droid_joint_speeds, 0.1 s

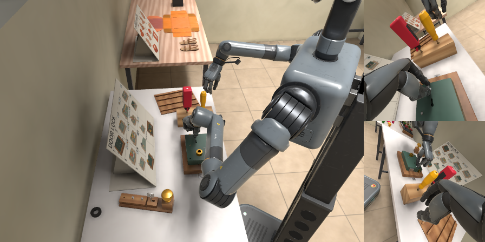R joints 16 53 -22 100 87 -72 -59, 516 -255 144, 1 1 -100, 17 99 1, 24, tips 17 26 124, 25 68 125, 6 67 125, -13 40 67. L joints 18 37 -60 112 14 -57 39, 461 24 84, -4 -1 -100, -84 55 3, 0, tips 16 -32 124, 24 -52 125, 6 -44 72, -13 -41 65. Torso joints 847. Base. Camera 22 803 1005, 40 -61 -69, -84 -54 -1

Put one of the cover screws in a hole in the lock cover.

[0.00, 0.00, 0.00, 0.00, 0.00, 0.00, 0.00, 0.74, 0.000, 0.000, 0.000, 0.000, 0.000, 0.000, 0.000, 0.000, 0.000, 0.000, 0.000, 0.000, 0.00, 0.00, 0.00, 0.00, 0.00, 0.00, 0.00, 1.00, -0.005, 0.017, 0.005, 0.000, 0.000, 0.000, 0.000, 0.000, 0.000, 0.000, 0.000, 0.000, 0.000, 0.000, 0.000, 0.00]
